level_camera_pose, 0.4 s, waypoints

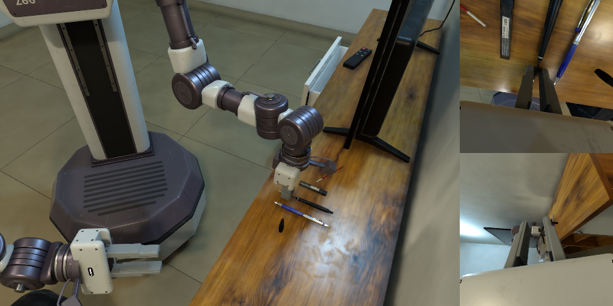R -120 536 281, 100 0 4, 1 94 -34, 26. L 145 665 521, 0 100 0, -50 0 -86, 13. Camera 664, 0 70 71, 100 0 0
R470634320600500504501594466026 L536666380500600500450500414013

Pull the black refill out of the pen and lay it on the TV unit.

L536668380
